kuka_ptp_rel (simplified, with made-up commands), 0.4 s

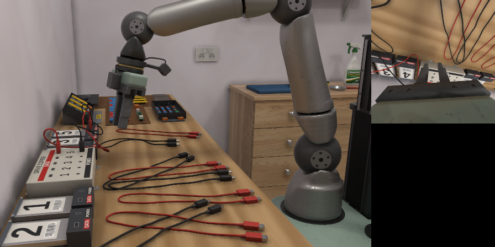R joints 19 9 14 97 5 63 -29, 538 -31 109, 22 9 -97, -37 93 0, 24. Torso joints 305. Camera 538 867 335, -17 -95 -25, -99 17 0

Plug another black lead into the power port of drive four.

PTP_REL {A1 -2.55, A2 0.70, A3 0.98, A4 -1.55, A5 -7.00, A6 12.71, A7 -2.55}
